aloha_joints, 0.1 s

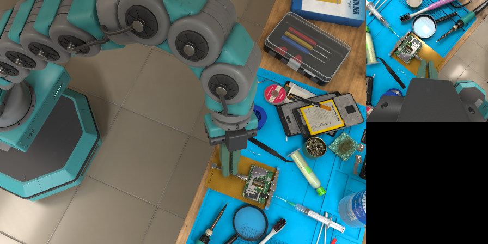R joints -12 15 0 5 -24 35 56, 724 -2 33, 25 -35 -91, -81 -59 1, 5. Torso joints 209. Camera 695 -180 683, -13 33 -93, 92 40 1
[-0.210, 0.258, 0.008, 0.079, -0.423, 0.612, 0.982, 0.07, 0.209]

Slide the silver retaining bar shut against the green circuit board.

[-0.209, 0.272, 0.004, 0.061, -0.433, 0.630, 1.029, 0.06, 0.209]
